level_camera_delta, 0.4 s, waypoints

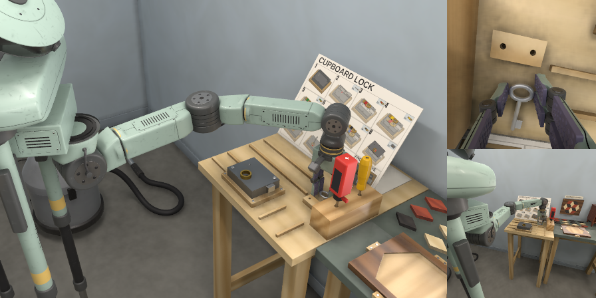R 295 913 1073, 0 100 0, -69 0 72, 36. Base. Camera 932, 0 58 82, 100 0 0

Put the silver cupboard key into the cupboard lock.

R478436505488488498488
